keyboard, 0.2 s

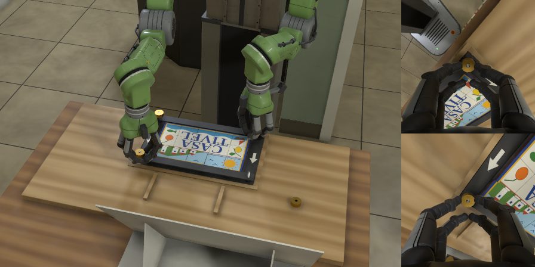R -149 950 981, 0 100 0, 92 0 40, 21, tips 18 -18 146, 18 18 146, -18 8 143, -18 -8 143. L 154 949 1078, 1 100 0, 45 0 -89, 19, tips 19 17 147, 18 -18 147, -18 -11 144, -18 11 144. Base. Camera 1004, 0 66 75, 100 -1 0

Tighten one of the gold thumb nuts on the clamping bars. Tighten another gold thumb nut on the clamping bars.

R> a8 e25 x15 thumb -1 2 -1 index 0 -2 -1 middle 0 -2 -1 ring 0 2 -1 L> a1 f1 w7 e24 x15 index 0 -1 1 middle 0 -1 1 ring 0 1 1
